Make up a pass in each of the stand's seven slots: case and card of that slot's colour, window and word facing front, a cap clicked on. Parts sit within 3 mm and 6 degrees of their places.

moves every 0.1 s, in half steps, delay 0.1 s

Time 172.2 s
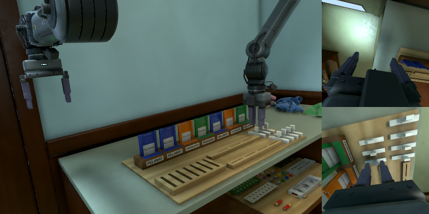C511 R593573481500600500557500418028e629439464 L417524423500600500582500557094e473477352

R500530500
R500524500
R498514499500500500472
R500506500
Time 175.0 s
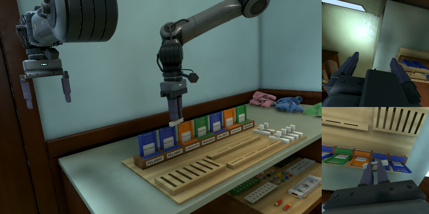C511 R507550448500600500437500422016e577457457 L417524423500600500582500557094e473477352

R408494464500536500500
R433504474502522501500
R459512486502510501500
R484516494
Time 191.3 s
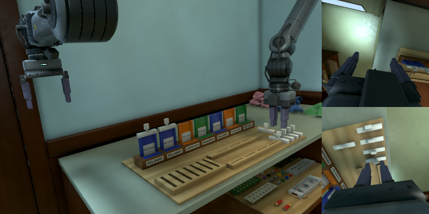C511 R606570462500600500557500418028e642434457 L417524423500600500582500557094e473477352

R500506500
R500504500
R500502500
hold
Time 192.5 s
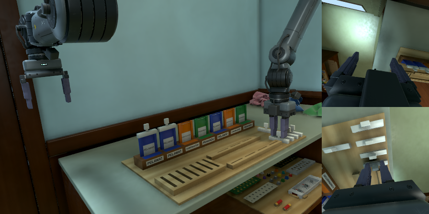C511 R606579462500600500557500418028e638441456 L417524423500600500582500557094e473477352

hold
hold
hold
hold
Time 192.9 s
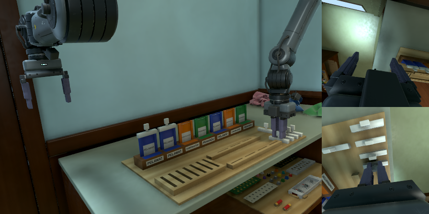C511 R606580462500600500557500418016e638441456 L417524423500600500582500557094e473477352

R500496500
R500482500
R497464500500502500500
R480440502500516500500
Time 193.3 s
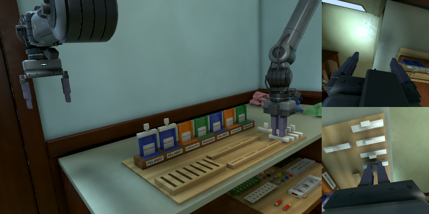C511 R605577462500600500557500418016e639440457 L417524423500600500582500557094e473477352

R456422499500534500500
R423428501500550500500
R398446503498558499500
R381462501498562499500e451526521
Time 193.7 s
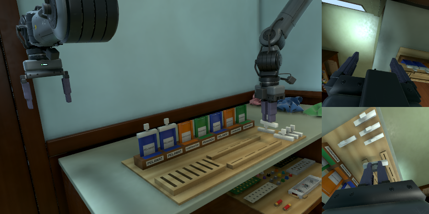C511 R593562462500600501530501405016e642433458 L417524423500600500582500557094e473477352

R378470501500562500500e438534521
R378474501500562500500e430540517
R379478500500562500500e423544513
R378478501500562500500
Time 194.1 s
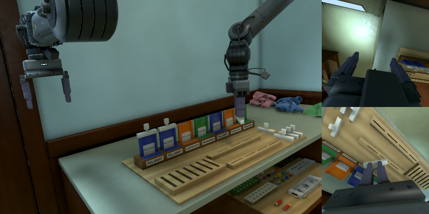C511 R566555463500600500483500401016e630440462 L417524423500600500582500557094e473476352

R378478501500562500500
R378476501500562500500
R380478503500562500500
R388484502500556500500
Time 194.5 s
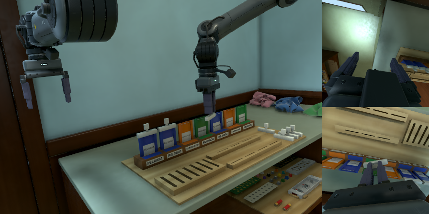C511 R539550463500600500440500420016e610450463 L417524423500600500582500557094e473476352

R401490500500548500500
R429500500500532500500
R457510501500514500500
R483516501
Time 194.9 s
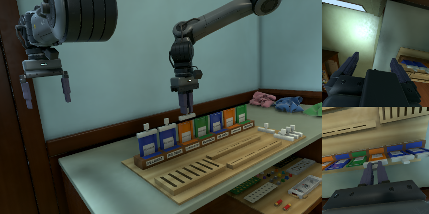C511 R520549463500600500419500442016e591455461 L417524423500600500582500557094e473476352

R496516502
R500512500
R500506500
hold
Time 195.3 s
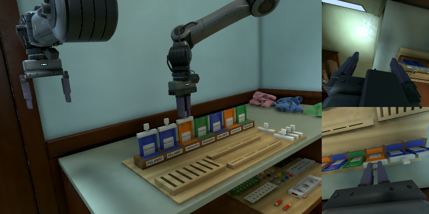C511 R519552463500600500418500442016e588456460 L417524423500600500582500557094e473476352

R500502500500502500500
hold
R500500500
hold
hold
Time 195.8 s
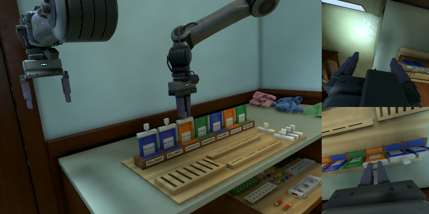C511 R519552463500600500418500443016e588456459 L417524423500600500582500557094e473476352

hold
R501492498506500505500e518494507
R501486498513500509500
R503492500510500506500
R501502498
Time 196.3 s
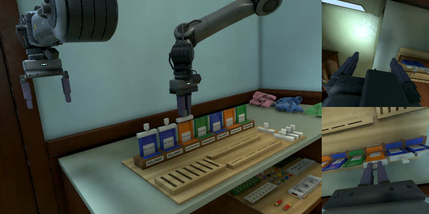C511 R519550463496600506418500443016e592455460 L417524423500600500582500557094e473476352

hold
hold
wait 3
R500502500
R500506500
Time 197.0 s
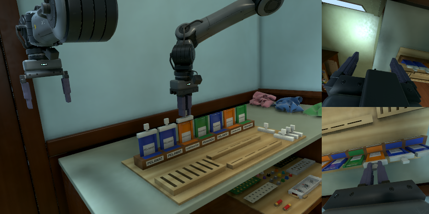C511 R519551463496600506418500443016e593456460 L417524423500600500582500557094e473476352

R500510500
R500514500
R500516500
R501516498
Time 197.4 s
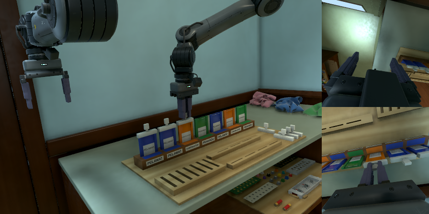C511 R519553463496600506418500443016e592456460 L417524423500600500582500557094e473476352

R500510500
R500506500
R501496498
R500486500
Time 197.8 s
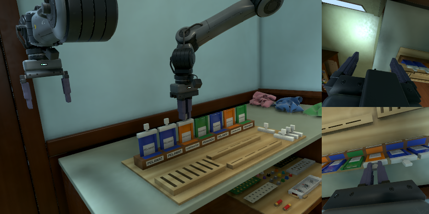C511 R519554463496600506418500443016e592457459 L417524423500600500582500557094e473476352

R500484503
R499490502
hold
R499498502502500501500
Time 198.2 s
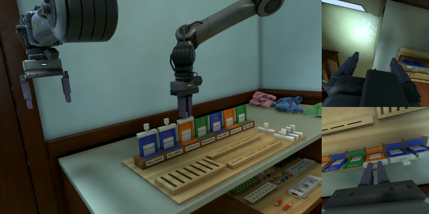C511 R519552463496600506418500443016e592456460 L417524423500600500582500557094e473476352

hold
hold
R497504503
R497510503
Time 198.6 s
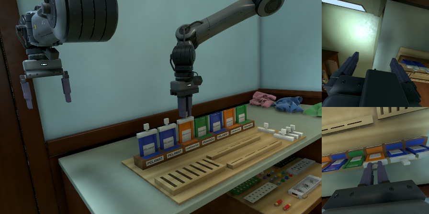C511 R519552463496600506418500443016e593456460 L417524423500600500582500557094e473476352

R499510502
R500506500502500501515
R499504502502500501512
R499502502
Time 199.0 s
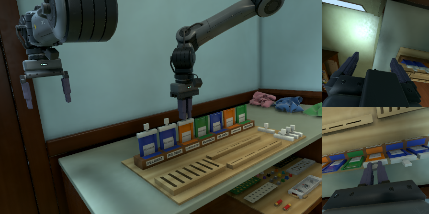C511 R519554463496600506418500443016e592457459 L417524423500600500582500557094e473476352

hold
hold
hold
hold
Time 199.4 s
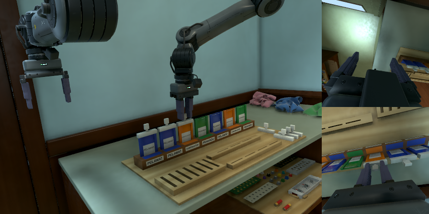C511 R519554463495600506418500443028e592457459 L417524423500600500582500557094e473476352

hold
hold
R500484500
R503466500
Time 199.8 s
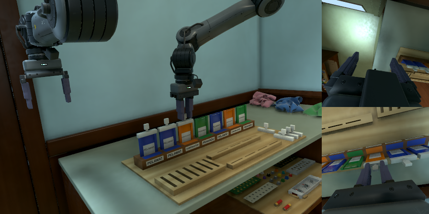C511 R519553463495600506418500443028e592457459 L417524423500600500582500557094e473476352

R505458504
R513460506500496500500
R542478512500482497500
R573500522500468494500
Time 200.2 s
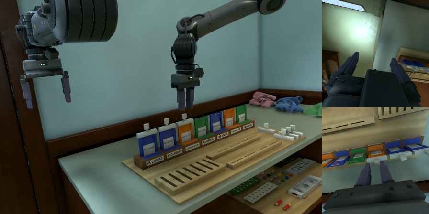C511 R521545464495600506420500440028e595454461 L417524423500600500582500557094e473476352

R596518529500454494500e574468518
R608526534498442496500e582460515
R614530536498438496500e583460507
R614532536500438497500e574462502
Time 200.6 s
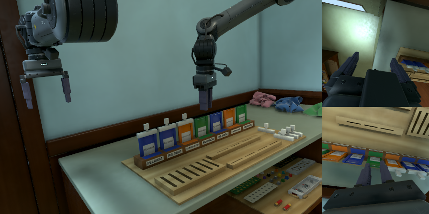C511 R543549471497600504448502415028e610448465 L417524423500600500582500557094e473477352

R614532536500438497500
R614530536500438497500
R614532536498438496500
R614532536498438496500
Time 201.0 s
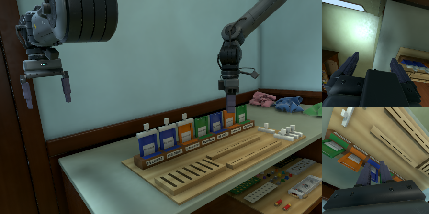C511 R569556479498600503493502400028e626440465 L417524423500600500582500557094e473476352

R612532538500438497500
R612532535500438497500
R603532533498442499500
R589532528498450499500
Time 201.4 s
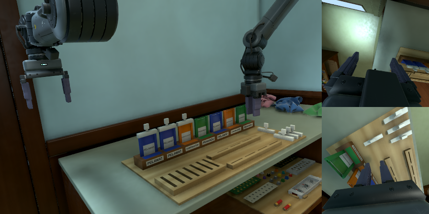C511 R594563487499600501539501408028e634435463 L417524423500600500582500557094e473476352

R564530520498468499500
R538526511500484500500
R516522506e489508504
R504516501e488506505
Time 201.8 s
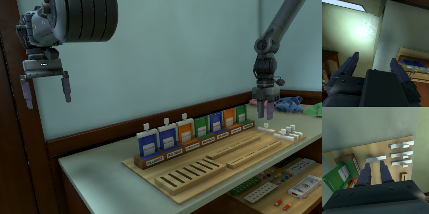C511 R606570491499600500558500418028e634436462 L417524423500600500582500557094e473476352

R499510502e492508501
R500508500
hold
hold
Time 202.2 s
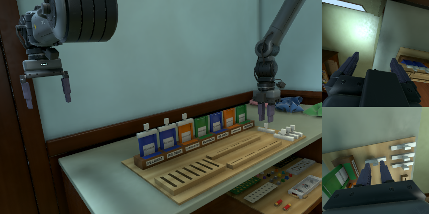C511 R606572491499600500557500418028e632437462 L417524423500600500582500557094e473476352

hold
R500510500
R498520499
R498528496
R501530498
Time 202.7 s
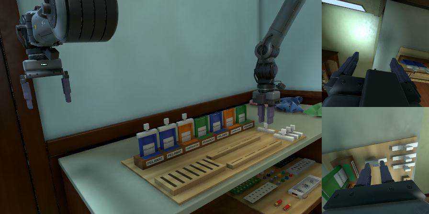C511 R606574491499600500557500418028e631439462 L417524423500600500582500557094e473477352

R500524500
R499514502500500500472
R502506501
R500502500
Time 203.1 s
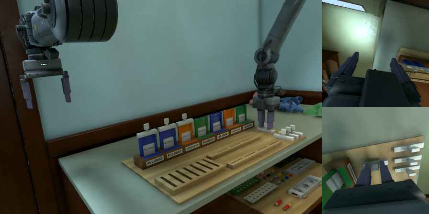C511 R606579491499600500557500418028e627444461 L417524423500600500582500557094e473477352

hold
hold
R500500500
R500498500
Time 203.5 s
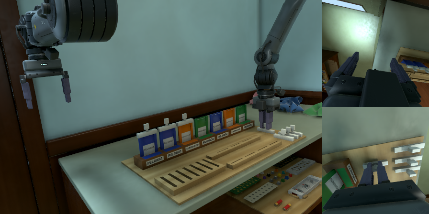C511 R606580491499600500557500418016e627444461 L417524423500600500582500557094e473477352

R500486500500502500500
R496468499500506500500
R484452497500520500500
R467442493500534500500
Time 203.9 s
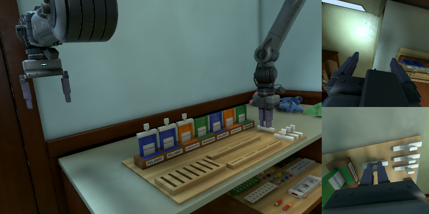C511 R605576491499600500556500417016e630441462 L417524423500600500582500557094e473477352

R442440488500548500500
R419444484498558499500
R402450480498564499500
R394458476500566500500
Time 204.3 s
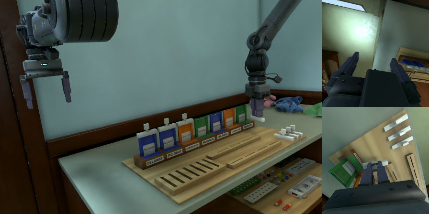C511 R593563488500600500523500403016e634435463 L417524423500600500582500557094e473477352

R393462475500566500500e461516512
R390464475499568502500e451520514
R388464478499568502500
R390466475498568499500
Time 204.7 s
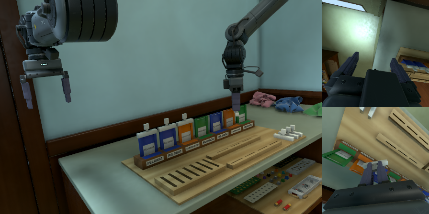C511 R569554483500600501473500404016e626439465 L417524423500600500582500557094e473476352

R390470475500566500500
R394476476500564500500
R415488480500552500500
R435500487500536500500
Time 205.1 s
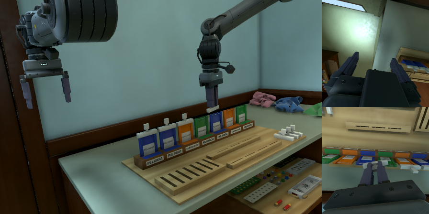C511 R545547477500600500429500429016e612446466 L417524423500600500582500557094e473477352

R464512493500518500500
R484520497500506500500
R496520499500502500500
R498516499
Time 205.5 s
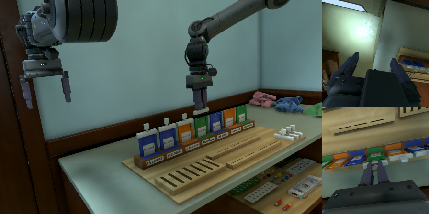C511 R536549475500600500418500442016e603450464 L417524423500600500582500557094e473477352

R500510500
R502506501
R500504500
hold
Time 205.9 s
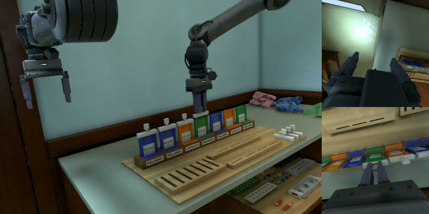C511 R536552475500600500418500443016e602451464 L417524423500600500582500557094e473477352

hold
hold
R500502500
R500504500
R498510499
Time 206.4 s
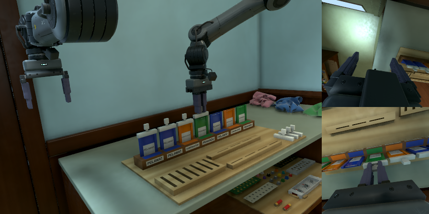C511 R536552475500600500418500443016e602451463 L417524423500600500582500557094e473477352

R498514499
R500516500
R500516500
hold
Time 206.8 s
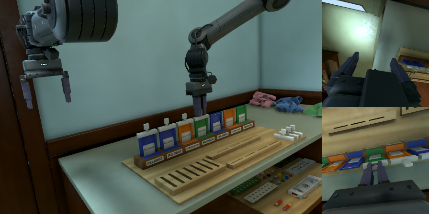C511 R535555475500600500418500443016e601452463 L417524423500600500582500557094e473477352

R501506498
R501496498
R501486498e506490508
R500484500
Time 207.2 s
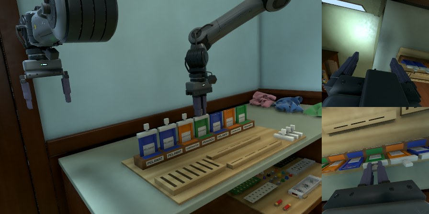C511 R535555475500600500418500443016e601452463 L417524423500600500582500557094e473477352

hold
hold
hold
R500504500
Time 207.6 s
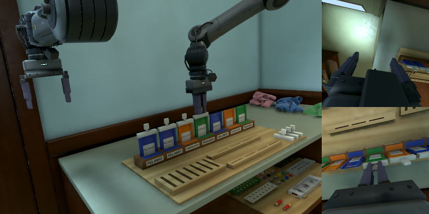C511 R535553475500600500418500443016e601451464 L417524423500600500582500557094e473477352

R500510500
R500510500
R498506499500500500515
R498502499500500500512
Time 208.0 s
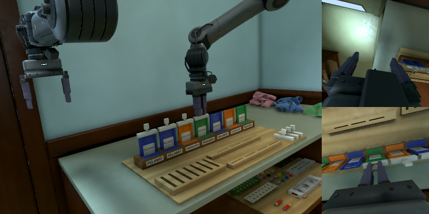C511 R536555475500600500418500443016e601452463 L417524423500600500582500557094e473477352

hold
R500500500
hold
hold
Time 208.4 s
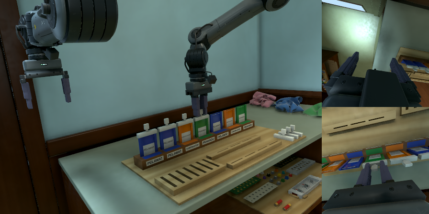C511 R535555475500600500418500443028e601452463 L417524423500600500582500557094e473477352

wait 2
R500484500
R501466498
R502454501
R510454501500498500500
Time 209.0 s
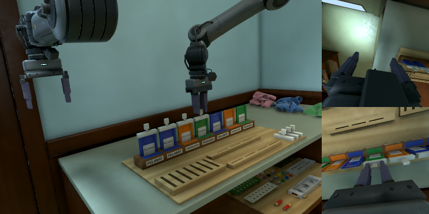C511 R535551475500600500418500443028e602451464 L417524423500600500582500557094e473477352

R537474497500484500500
R569498493500466500500
R598518489498446499500
R614530486498434499500
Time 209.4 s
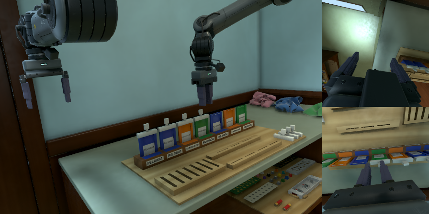C511 R544545474500600501426500432028e611447465 L417524423500600500582500557094e473477352

R619536486500428500500
R618538487499426502500e578460488
R618538487499426502500e568458487
R617536489500428500500
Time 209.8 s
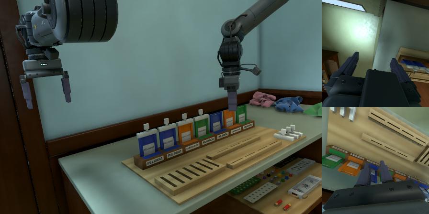C511 R569553471500600500472500404028e630439463 L417524423500600500582500557094e473477352

R618538487500428500500
R618538487500428500500
R610538488500430500500
R597538491502438501500
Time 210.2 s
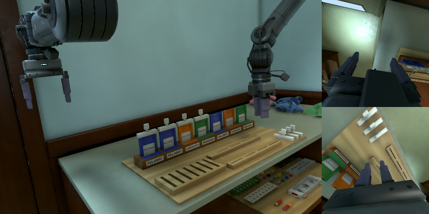C511 R596561469500600500526500404028e641432459 L417524423500600500582500557094e473476352

R569534493502458501500
R544528495500478500500
R517522499
R504518498
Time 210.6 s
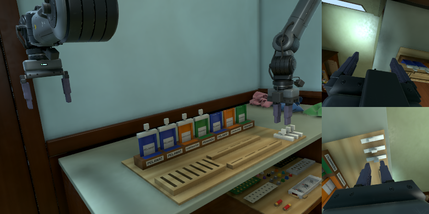C511 R612569467500600500557500418028e645432456 L417524423500600500582500557094e473476352

R500512500
R499506502
R499504502
R500502500
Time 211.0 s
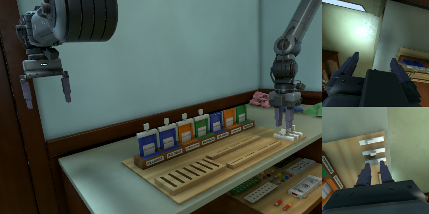C511 R613572467500600500557500418028e644434456 L417524423500600500582500557094e473476352

hold
hold
hold
R500508500
R498520499
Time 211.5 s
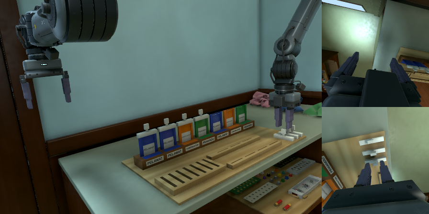C511 R613572467500600500557500418028e644434456 L417524423500600500582500557094e473476352

R498528499
R500530500
R501524498
R501516498500500500472
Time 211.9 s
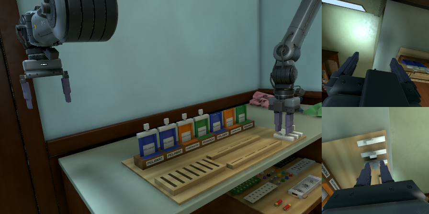C511 R612578467500600500557500418028e641438456 L417524423500600500582500557094e473476352

R500506500
hold
hold
hold
